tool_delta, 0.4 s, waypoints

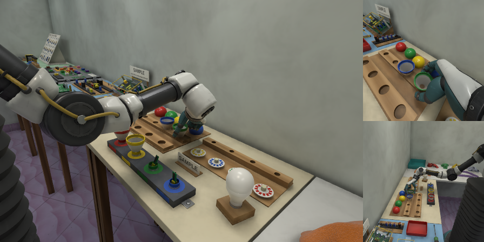R 9 334 710, -42 87 26, 43 -6 90, 54, tips 15 12 124, 24 82 125, 6 80 125, -10 42 57, -22 41 52. Base. Camera 372, 2 39 92, 100 -4 0

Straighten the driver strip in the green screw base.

R500500500500500500513t500493500i500506500m500508500r500498506l501497506 B500500500
